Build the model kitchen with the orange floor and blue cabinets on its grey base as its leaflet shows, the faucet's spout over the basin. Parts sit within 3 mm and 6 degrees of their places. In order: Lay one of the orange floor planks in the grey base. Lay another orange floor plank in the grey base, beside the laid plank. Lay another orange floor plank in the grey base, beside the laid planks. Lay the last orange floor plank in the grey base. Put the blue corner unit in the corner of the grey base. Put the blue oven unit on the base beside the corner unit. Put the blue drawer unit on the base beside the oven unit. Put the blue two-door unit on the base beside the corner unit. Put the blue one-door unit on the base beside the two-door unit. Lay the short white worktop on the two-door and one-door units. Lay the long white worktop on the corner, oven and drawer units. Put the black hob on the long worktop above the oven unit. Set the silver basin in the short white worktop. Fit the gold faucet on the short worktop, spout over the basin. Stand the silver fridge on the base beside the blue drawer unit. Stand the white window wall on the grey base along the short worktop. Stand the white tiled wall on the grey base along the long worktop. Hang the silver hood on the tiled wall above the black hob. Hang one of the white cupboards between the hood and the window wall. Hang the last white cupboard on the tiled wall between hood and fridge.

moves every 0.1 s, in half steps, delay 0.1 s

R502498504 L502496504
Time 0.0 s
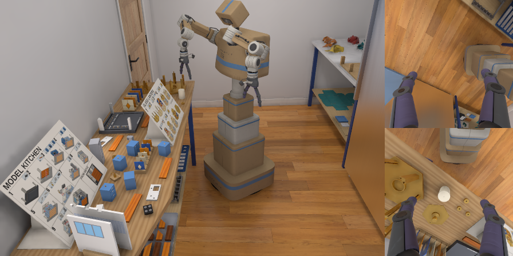C529 R474686801500600500547500412126t500426646i500574647e480601854 L573687672500600500453500588126t500575646i500426647e552601719

R502494504 L500494503
R502488504e494502498 L500486503e494502498
R500476503e490498497 L502474504e491496495
R500466503e488488496 L502464504e489486494
R500456503e491476495 L502456504e492476494
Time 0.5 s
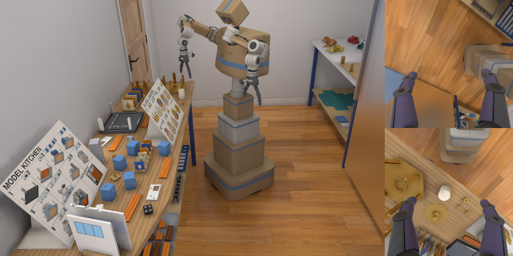C529 R474683801500600500547500412126t500426646i500574647e479600854 L573683672500600500453500588126t500575646i500426647e551601719

R503448503e494470495 L502448504e495470496
R503442503e498466496 L502442501e497464497
R502444504e498464496 L500444503e498464499
R502454504e498468496 L502452504e497466497
R502458504e497470495 L502456504e497468497
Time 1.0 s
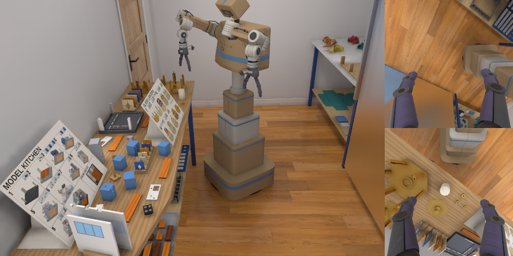C529 R474669801500600500547500412126t500426646i500574647e477592854 L573670672500600500453500588126t500575646i500426647e550592718

R500456503e497468495 L500456503e498468496
R500456503e498466496 L500456503e497466497
R503456503e498464496 L502454504e497466497
R503456505e498462496 L503452505e497464497
R502452504e500458497 L503450503e498460499
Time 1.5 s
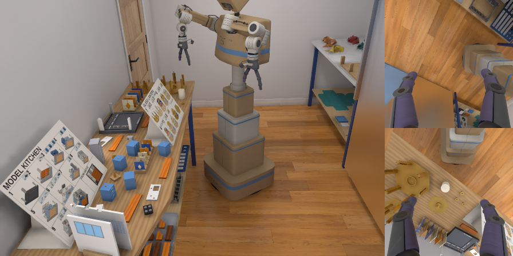C529 R474659800500600500547500412126t500426646i500574647e477583853 L573659672500600500453500588126t500575646i500426647e549583718

R502452504e501458496 L503452503e501458498
R502456504e501460496 L500456503e500460500
R502458504e500462497 L502458504e500460500
R500458503e500460497 L502456504e497460500
R500454503e501456496 L502452504e500458500
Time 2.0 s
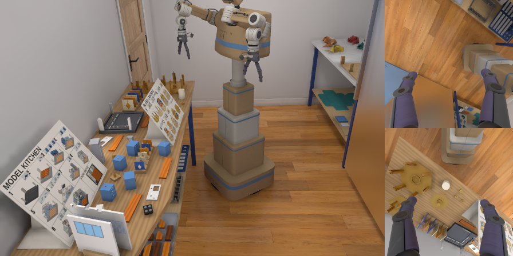C529 R474647801500600500547500412126t500426646i500574647e476572853 L573648671500600500453500588126t500575646i500426647e549572717

R502454504e501458496 L500452503e500458500
R502454504e501458496 L500452503e500458500
R502454504e500458497 L502454504e500458500
R502456504e500458497 L502456504e498460499
R502466504e498464496 L502466504e497464497
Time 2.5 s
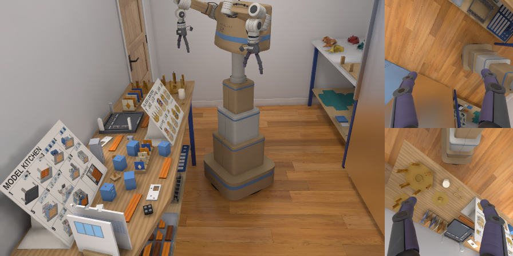C529 R474636801500600500547500412126t500426646i500574647e477561853 L573637671500600500453500588126t500575646i500426647e549561717

R502478504e498478496 L502476504e497476497
Re500490497
hold
hold
hold
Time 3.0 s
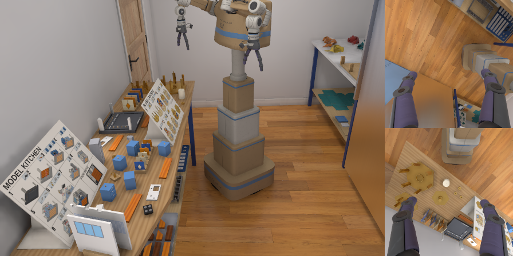C529 R474633800500600500547500412126t500426646i500574647e476555853 L573633671500600500453500588126t500575646i500426647e549555717

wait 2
L506498502500500497500
L514500501498502493500
L525502497499504489500
L533502494498504483500
L543502491499504476500
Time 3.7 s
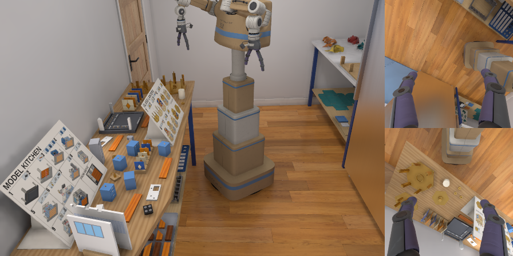C529 R474632800500600500547500412126t500426646i500574647e476555853 L575634671503600500454502589126t500575646i500426647e548557717

L553502489498506470500
L560500486498510465500
L568496483497512459500
L575490481498512455500
L576482479499512450500e483570499
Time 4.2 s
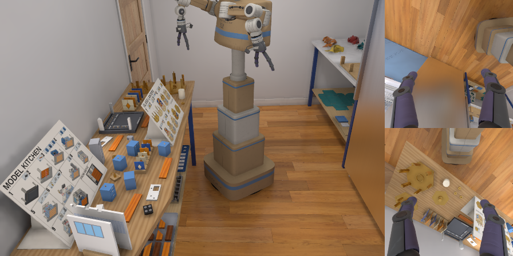C529 R474632800500600500547500412126t500426646i500574647e476555853 L591635666532595497463515592126t500575646i500426647e545566716

L577474477500514446500e482582501
L575464473500518439500e484584507
L569452471501518434500e490586510
L557442471504518431500
L546432468506520425500
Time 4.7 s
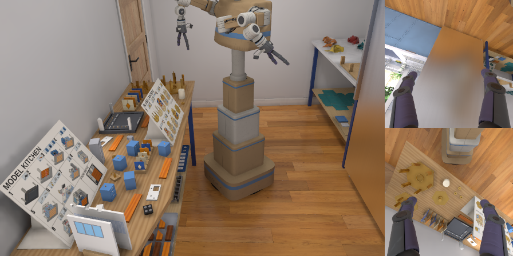C529 R474632800500600500547500412126t500426646i500574647e476555853 L611627659572569491487527595126t500575646i500426647e541585717

L526428467506522423500
L505424465507524418500
L479426465508526417500
L455434466509526415500
L431450470506526415500
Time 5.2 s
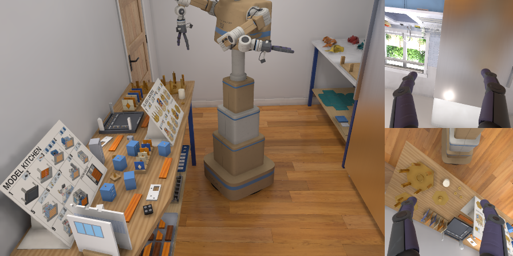C529 R474632800500600500547500412126t500426646i500574647e476555853 L616607649597509476523517596126t500575646i500426647e544612722

L414464477504528416500
L404480485499532422500
L401490489492540430500
L401494495484552441500
L405494500481564454500e612578526
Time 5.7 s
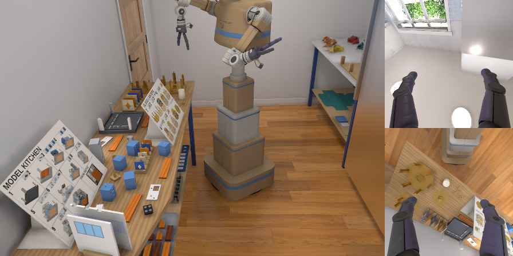C529 R474632801500600500547500412126t500426646i500574647e476555853 L593598641571448452550489586126t500575646i500426647e559639733

L400494507480578464500e631568513
L384496517483590463500e651556501
L372498535482590449500e663534482
L364500557471584428500e677506455
L379506574454570414500e666472431
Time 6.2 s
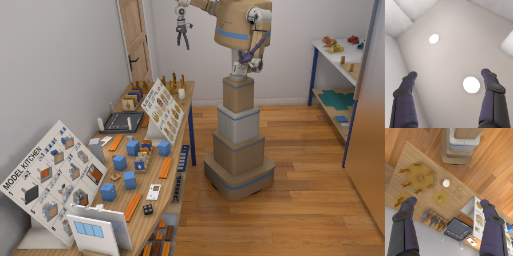C529 R474632801500600500547500412126t500426646i500574647e476555853 L562597644504423436588472539126t500575646i500426647e593655736

L400518586438564411500e649444414
L429534594433562418500e626424407
L457550599438566424500e606406403
L478558598453572431500e580394407
L486560597473580432500e551386405
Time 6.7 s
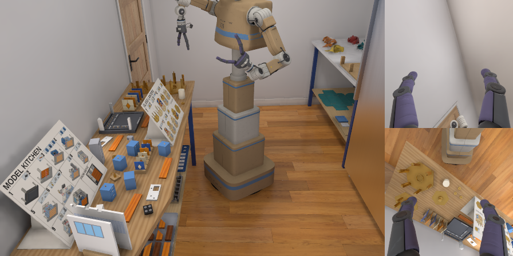C529 R474632800500600500547500412126t500426646i500574647e476555853 L537606666426433494565426518126t500575646i500426647e629642717

L485560588499580428500
L480564576523574414500
L480572561542562393500
L491580537550538381500
L517582508546510375500e476384450
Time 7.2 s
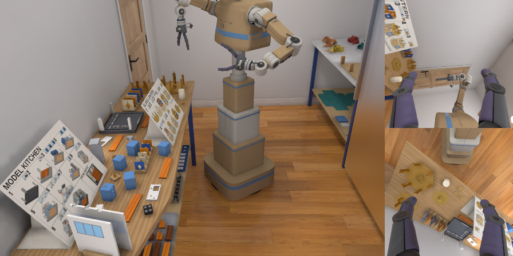C529 R474632801500600500547500412126t500426646i500574647e476555853 L531627688415489551502401483126t500575646i500426647e634614696

L549578480541488376500e485382465
L579572459534468378500e493384479
L606558442525452389500e503394493
Re501502496 L629544432520440398500e513402506
L649526427517430406500e519408515
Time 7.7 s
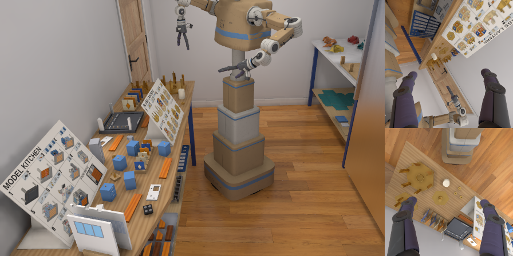C529 R474632801500600501547500412126t500426646i500574647e476555853 L545649681431554548428459444126t500575646i500426647e631586688

L658512432511424416500e527424524
L664494437506422425500e524426527
L663488447505422437500e525438530
L666480456502420443500e529448534
L655476473501424454500e526456534
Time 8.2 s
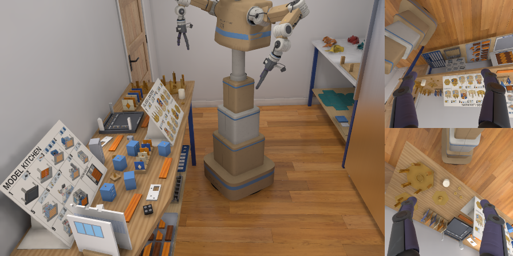C529 R474632801500600500547500412126t500426646i500574647e476555853 L587654661462590519474509404126t500575646i500426647e638565695

L649472484500426459500e525458536
L635472495499434466500e522470530
L623472504498440470500
L606476511499446476500
L588480515498454480500
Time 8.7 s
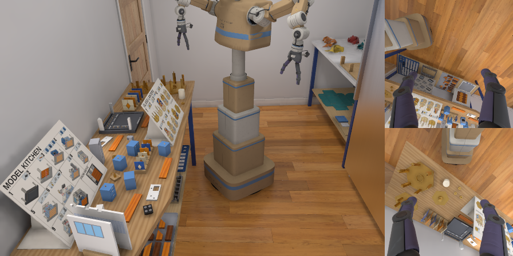C529 R474632801500600500547500412126t500426646i500574647e476555853 L625648656487599503540508409126t500575646i500426647e646555705

L571482516498464483500
L554486515499474489500
L535490510501482493500
L519494508501490496500
L508496506500496497500
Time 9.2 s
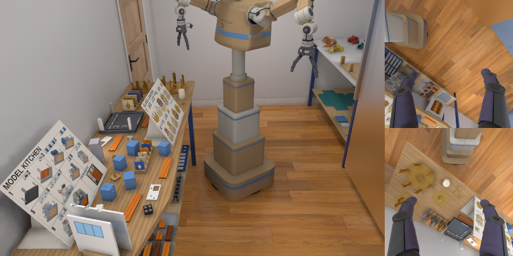C529 R474632801500600500547500412126t500426646i500574647e476555853 L642644659499600500566501425126t500575646i500426647e650552710

hold
hold
L500496503
hold
hold
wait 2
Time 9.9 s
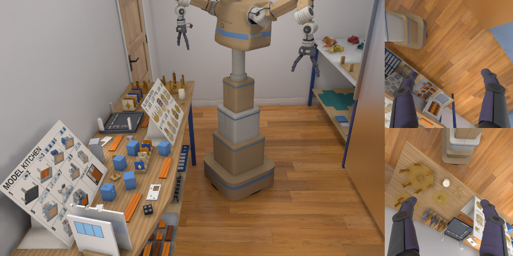C529 R474632801500600500547500412126t500426646i500574647e476555853 L643644659501600501567500426126t500575646i500426647e650551710

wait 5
L500520510499492502500t500498500i500502500
L502544517499484502500t500488500i500512500
L502552522499482502500t500488500i500512500
L501542524500486500500t500490500i500511500
L501522518500492500500t500493500i500511500
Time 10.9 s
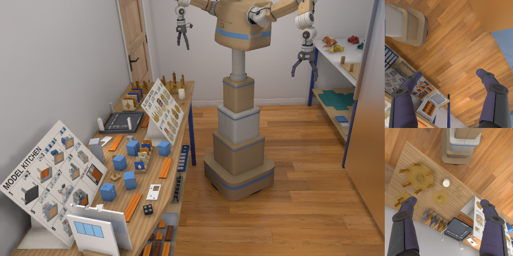C529 R474632801500600500547500412126t500426646i500574647e476555853 L643652661500600500573500432112t500564646i500436647e652555711

Lt500494500i500511500
Lt500495500i500511500
Lt500494499i500511499
L502498504t500493500i500504500
Lt500492500i500505499
